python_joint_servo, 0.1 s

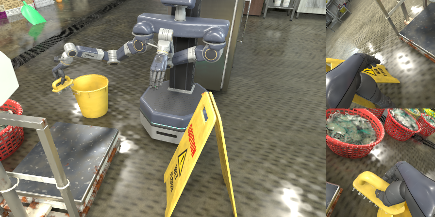R joints 100 61 -59 80 33 -86 57, 306 -698 389, 18 10 -98, -2 -99 -10, 0, tips 13 38 122, 16 54 124, 4 48 122, -12 49 122, -30 52 109. L joints -94 72 46 112 -81 -100 -7, 361 -32 540, 0 0 -100, -100 0 0, 96, tips 15 12 123, 21 -106 124, 4 -106 125, -13 -107 122, -28 -104 102. Torso joints 14. Camera 1360 320 1108, -78 -24 -57, -31 95 1
right.servo_j([1.740, 1.069, -1.026, 1.404, 0.579, -1.501, 0.996])
right.gripper.move(0.000)
right.move_thumb(0.013, 0.038, 0.122)
right.move_index(0.016, 0.054, 0.124)
right.move_middle(0.004, 0.048, 0.122)
right.move_ring(-0.012, 0.049, 0.122)
right.move_little(-0.030, 0.052, 0.109)
left.servo_j([-1.638, 1.261, 0.809, 1.953, -1.414, -1.741, -0.117])
left.gripper.move(0.096)
left.move_thumb(0.015, 0.012, 0.123)
left.move_index(0.021, -0.106, 0.124)
left.move_middle(0.004, -0.106, 0.125)
left.move_ring(-0.013, -0.107, 0.122)
left.move_little(-0.028, -0.104, 0.102)
torso.move(0.014)

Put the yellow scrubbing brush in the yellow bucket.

right.servo_j([1.795, 0.978, -0.874, 1.414, 0.510, -1.534, 0.823])
right.move_thumb(0.016, 0.059, 0.114)
right.move_index(0.019, 0.035, 0.116)
right.move_middle(0.004, 0.048, 0.121)
right.move_little(-0.030, 0.051, 0.109)
left.servo_j([-1.638, 1.258, 0.810, 1.955, -1.412, -1.740, -0.116])
torso.move(0.015)
